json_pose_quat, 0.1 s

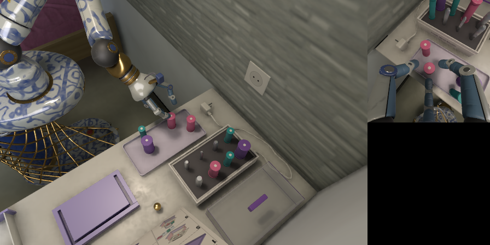R 542 -182 102, 59 -30 -75, -72 -60 -33, 47, tips 0 -31 147, 27 16 146, -27 16 146. Base. Camera 543 -632 749, 6 52 -85, 99 -13 0
{"arm": {"position": [0.542, -0.182, 0.102], "rotation": [0.010, -0.822, 0.445, -0.355], "gripper": 0.047, "thumb": [0.000, -0.031, 0.147], "index": [0.027, 0.016, 0.146], "middle": [-0.027, 0.016, 0.146]}, "base": [0.000, 0.000, 0.000]}

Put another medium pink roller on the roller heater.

{"arm": {"position": [0.542, -0.183, 0.080], "thumb": [0.000, -0.032, 0.147], "middle": [-0.028, 0.016, 0.146]}}
